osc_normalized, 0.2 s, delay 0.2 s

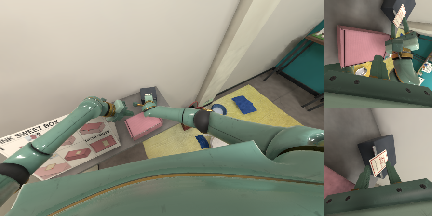R 553 10 908, 79 -1 -61, 61 -1 79, 39. L 407 121 996, 21 -58 -79, 27 -74 62, 0. Base. Head -10 58. Camera 81 7 1530, 53 -10 -84, -17 -98 1

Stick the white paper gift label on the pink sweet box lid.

[0.003, -0.002, -0.005, 0.000, 0.006, 0.001, 0.99, 0.000, 0.000, 0.000, 0.000, 0.000, 0.000, 1.00, 0.000, 0.000, 0.000, 0.000, 0.000]
